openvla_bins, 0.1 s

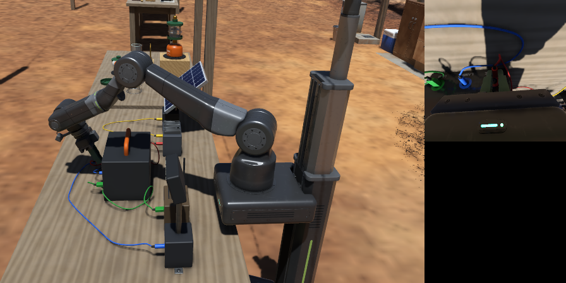R -442 69 1603, 38 80 46, -12 -45 88, 11. Base. Camera 864, 6 -89 -45

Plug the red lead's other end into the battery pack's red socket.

130 129 126 128 128 128 0 128 128 128
